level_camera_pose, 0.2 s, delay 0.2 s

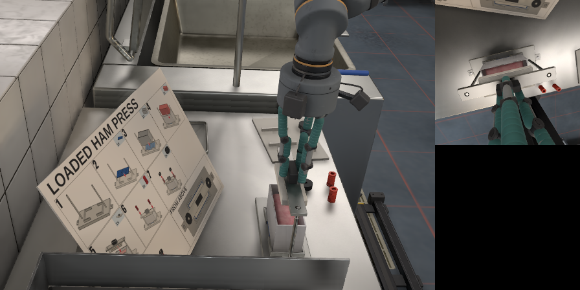R 170 537 764, 0 100 0, -52 0 86, 26. Base. Camera 706, 3 54 84, 100 -5 0
R542634441500600500448500586026 B500500500

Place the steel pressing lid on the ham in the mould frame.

R543637441500600500448500586017
